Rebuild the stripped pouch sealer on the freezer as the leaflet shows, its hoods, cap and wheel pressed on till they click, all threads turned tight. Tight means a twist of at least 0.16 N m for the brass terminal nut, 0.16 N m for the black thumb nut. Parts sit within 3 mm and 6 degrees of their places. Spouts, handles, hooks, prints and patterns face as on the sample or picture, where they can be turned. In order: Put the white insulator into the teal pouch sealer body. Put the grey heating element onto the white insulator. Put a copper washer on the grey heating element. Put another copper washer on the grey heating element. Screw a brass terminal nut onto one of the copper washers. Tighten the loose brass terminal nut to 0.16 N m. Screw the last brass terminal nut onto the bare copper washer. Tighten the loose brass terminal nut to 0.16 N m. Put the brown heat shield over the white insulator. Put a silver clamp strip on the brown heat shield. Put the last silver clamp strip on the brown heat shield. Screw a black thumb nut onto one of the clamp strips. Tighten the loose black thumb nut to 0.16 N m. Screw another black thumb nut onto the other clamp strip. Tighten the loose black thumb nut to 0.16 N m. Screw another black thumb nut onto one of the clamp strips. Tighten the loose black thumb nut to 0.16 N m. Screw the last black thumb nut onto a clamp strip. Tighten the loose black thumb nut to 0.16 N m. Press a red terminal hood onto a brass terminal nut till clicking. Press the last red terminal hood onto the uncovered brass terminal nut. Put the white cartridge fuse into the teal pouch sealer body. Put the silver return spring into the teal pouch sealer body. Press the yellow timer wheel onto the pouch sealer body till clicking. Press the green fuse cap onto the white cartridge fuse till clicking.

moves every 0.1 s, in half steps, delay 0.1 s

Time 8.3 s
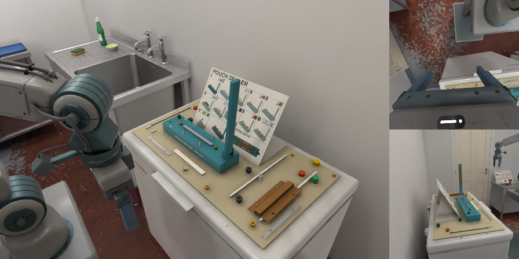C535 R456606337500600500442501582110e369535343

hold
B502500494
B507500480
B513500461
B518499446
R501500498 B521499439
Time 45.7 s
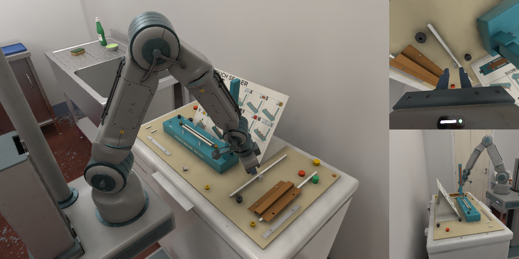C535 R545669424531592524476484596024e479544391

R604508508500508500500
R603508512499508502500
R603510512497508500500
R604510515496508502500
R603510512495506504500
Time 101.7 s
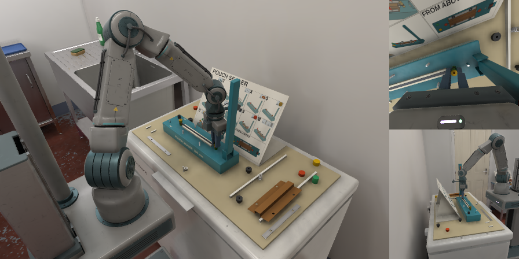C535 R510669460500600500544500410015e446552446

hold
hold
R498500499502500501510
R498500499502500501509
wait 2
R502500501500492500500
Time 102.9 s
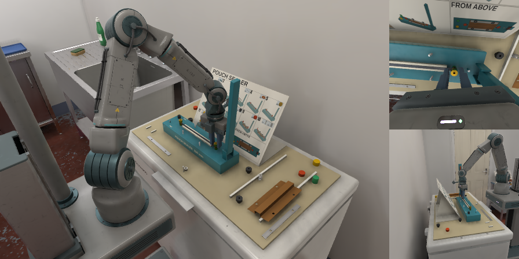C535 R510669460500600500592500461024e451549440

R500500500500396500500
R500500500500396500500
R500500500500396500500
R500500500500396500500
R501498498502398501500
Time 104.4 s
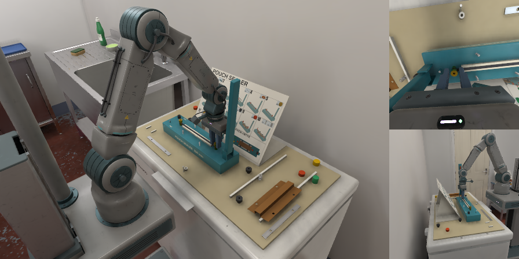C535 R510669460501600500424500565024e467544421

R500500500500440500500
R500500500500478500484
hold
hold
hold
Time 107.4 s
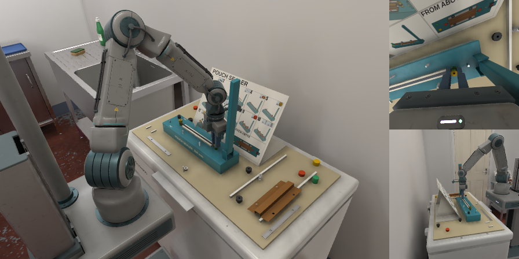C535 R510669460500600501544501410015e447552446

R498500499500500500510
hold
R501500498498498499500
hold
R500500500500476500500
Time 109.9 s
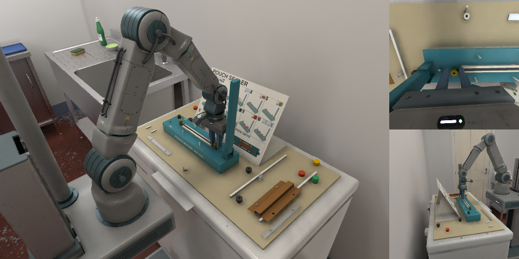C535 R510669460501600500413501549025e468545420

R500500500500462500500
R500500500500490500483
R500500500
hold
hold
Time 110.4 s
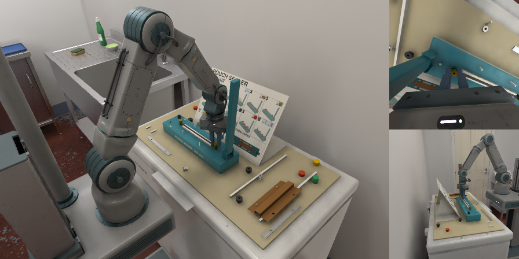C535 R510669460501600500406501533015e469545419

R500500500500524500500
R500500500500566500500
R500500500500594500500
R500500500500604500500
R500500500500604500500
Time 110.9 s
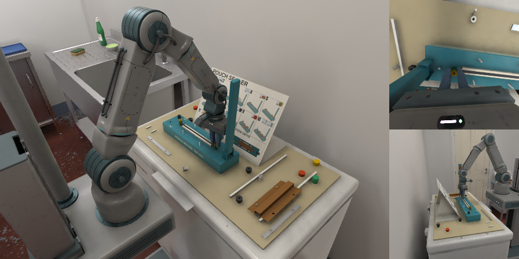C535 R510669460501600500442500581015e466545423

R500500500500604500500
R500500500500604500500
R500500500500604500500
R501500498500604500500e478504526
R501500498500604500500
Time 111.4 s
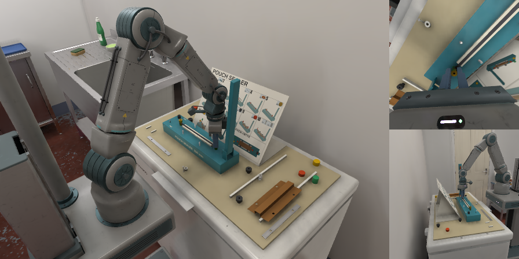C535 R510669460500600500535500594015e461545429

R501500498500604500500
R501500498500604500500
R500500497500604500500
R500500497500604500500
R500500497500604500500
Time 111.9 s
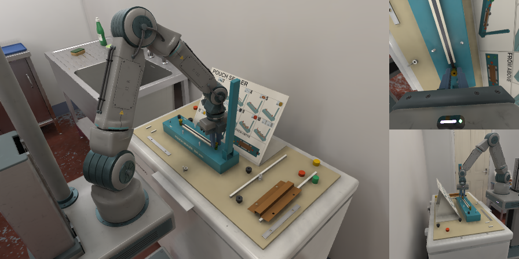C535 R510669460500600500595500532015e455547435

R500500497500604500500
R500500497500604500500
R500500497500604500500
R500500497500604500500
R498500499498604499500
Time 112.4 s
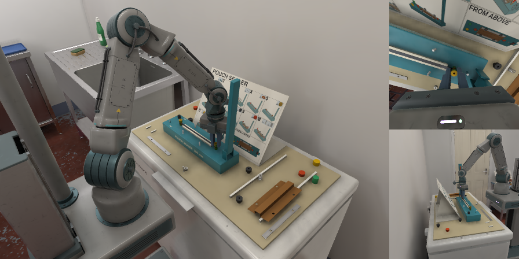C535 R510669460500600501580501440015e449550443

R498500499498580499500
R498500499500538500500
hold
hold
R498500499500498500510
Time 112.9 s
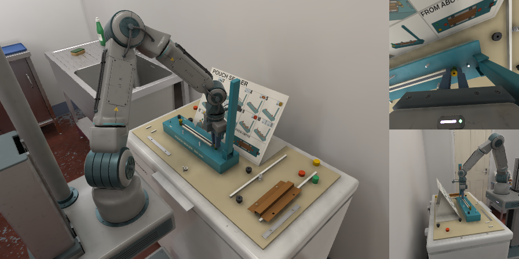C535 R510669460500600501544501410015e446552446

hold
hold
hold
R500500500500494500500
R500500500500458500500
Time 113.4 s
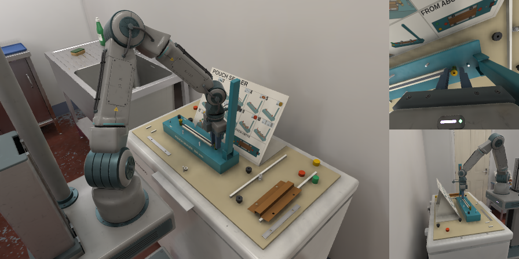C535 R510669460500600501545501411025e447552446

R501500498500418500500
R501498498500398500500
R500498500500396500500
R500500500500396500500
R500500500500396500500
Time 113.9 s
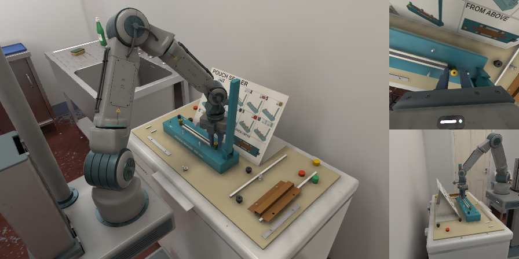C535 R510669460500600500595500470025e453548438

R500500500500396500500
R500500500500396500500
R500500500500396500500
R501498498500396500500
R501498498500396500500
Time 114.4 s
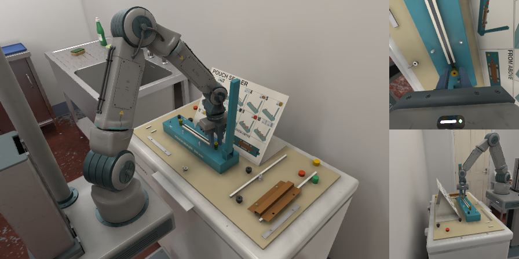C535 R510669460500600500572500570025e458546431

R500500500500398500500
R500500500500398500500
R498500499500396500500
R500500500500396500500
R500500500499396502500
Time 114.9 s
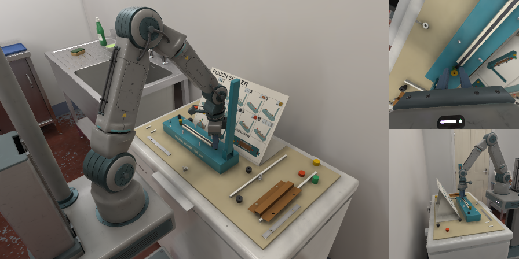C535 R510669460501600500492500600025e463545425

R500500500499396502500
R500500500500396500500
R500500500502396501500
R500500500500404500500
R500500500500440500500
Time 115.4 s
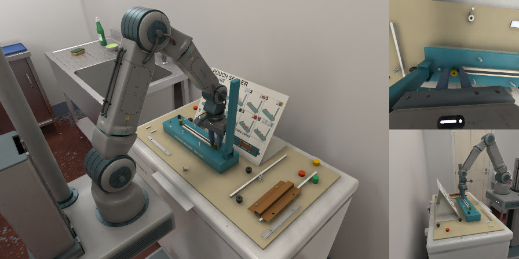C535 R510669460501600500409501542025e468545420

R500500500500478500483
R500500500
hold
hold
R500500500500508500500
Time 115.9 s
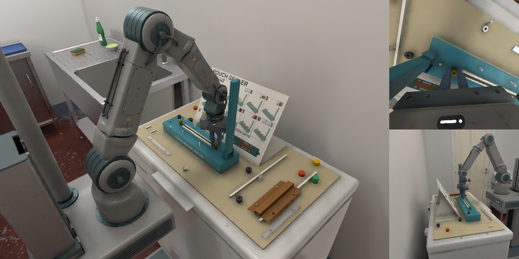C535 R510669460501600500406501533015e469545419

R500500500500544500500
R500500500500582500500
R500500500500600500500
R500500500500604500500
R500500500500604500500
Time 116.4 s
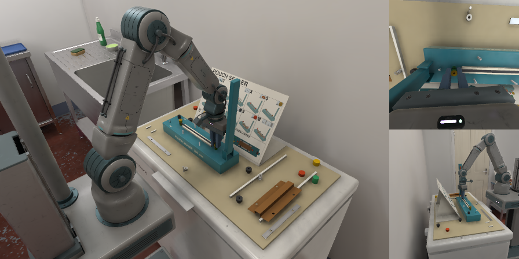C535 R510669460501600500450500586015e465545423

R500500500500604500500
R500500500500604500500
R500500500500604500500
R501500498500604500500
R501500498500604500500
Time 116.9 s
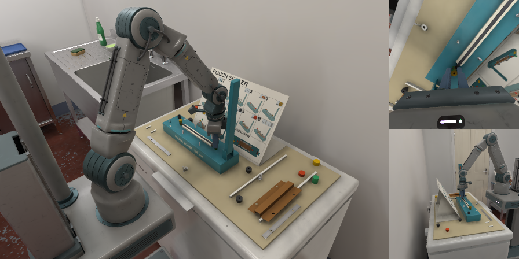C535 R510669460500600500535500594015e460545429

R501500498500604500500
R500500497500604500500
R500500497500604500500
R500500497500604500500
R500500497500604500500
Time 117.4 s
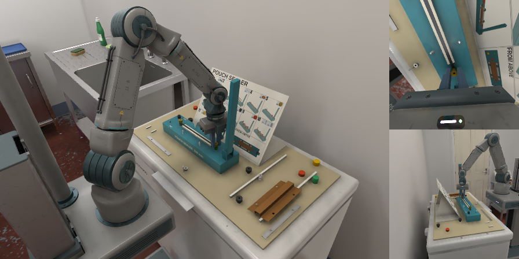C535 R510669460500600500599500514015e455547435

R500500497500604500500
R500500497500604500500
R500500497500604500500
R498500499500604500500e470518537
R498500499500598500500
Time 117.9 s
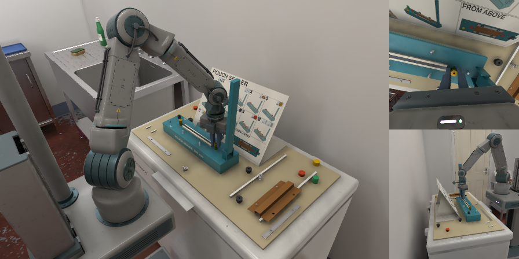C535 R510669460500600500574500432015e448550444

R498500499500560500500
R498500499500520500500
hold
R498500499500500500500
hold
R498500499500500500510
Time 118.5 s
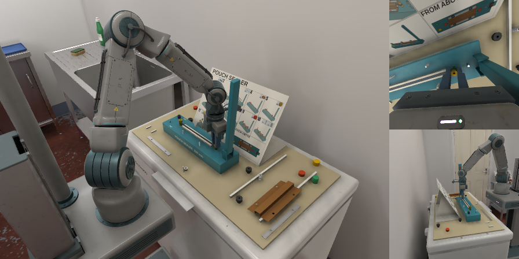C535 R510669460500600500544500410015e446552446

hold
hold
hold
R500500500500492500500
R500500500500456500500
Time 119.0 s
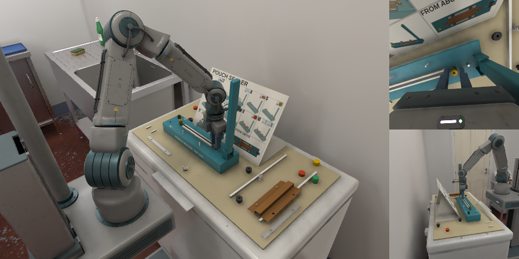C535 R510670460500600500546500411025e446552446

R501500498500418500500
R501500498500400500500
R500500500500396500500
R500500500500396500500
R500498500500396500500
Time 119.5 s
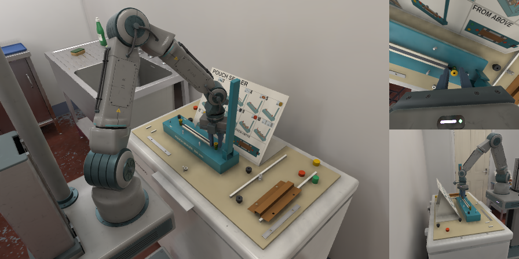C535 R510670460500600500598500479025e452548439

R500498500500396500500
R500500500500396500500
R500500500500396500500
R500500500500396500500
R500500500500396500500
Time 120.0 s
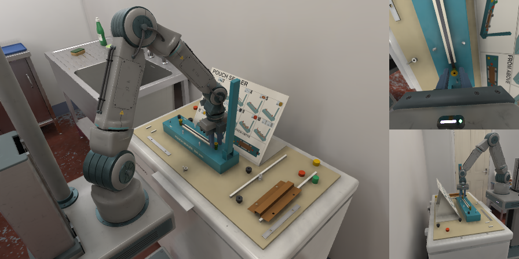C535 R510669460501600500572499570025e458546432

R500500500500396500500
R500500500500396500500
R500500497499396502500
R500500500499396502500
R500500500500396500500
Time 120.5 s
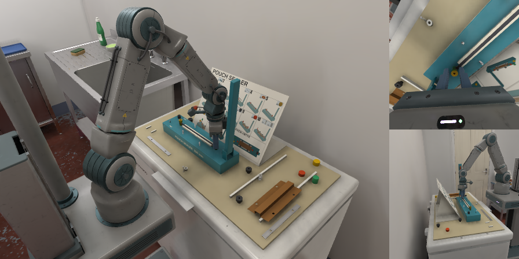C535 R510669460500600500482500598025e463545426

R500500500500398500500
R500500500500398500500
R500500500500396500500
R500500500500402500500
R500498500500440500500
